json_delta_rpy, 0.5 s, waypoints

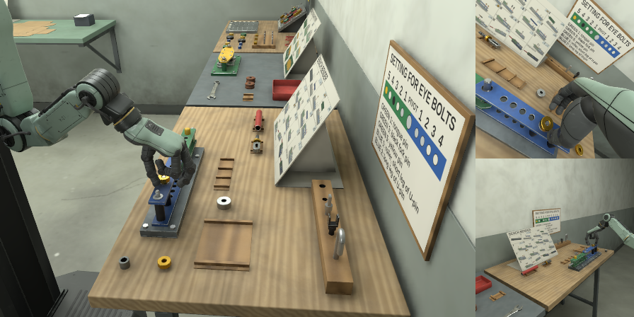R 497 -92 114, 1 0 -100, 100 2 1, 40, tips 10 26 148, 31 85 150, 8 84 150, -13 49 79. Base. Camera 751 -855 626, -10 86 -50, 99 11 -1

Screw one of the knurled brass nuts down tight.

{"arm": {"position": {"x": -16.0, "y": 8.4, "z": 0.3}, "rotation": {"roll": 0.1, "pitch": 0.2, "yaw": 0.0}, "grip": 0.34, "thumb": {"thumb_x": 9.1, "thumb_y": 1.4, "thumb_z": 1.0}, "index": {"index_x": 0.0, "index_y": 0.1, "index_z": 0.0}, "middle": {"middle_x": 0.0, "middle_y": 0.1, "middle_z": 0.0}, "ring": {"ring_x": 0.0, "ring_y": 0.0, "ring_z": -0.3}}, "base": {"forward": 0.2, "left": 0.0, "turn_left": 0.1}}
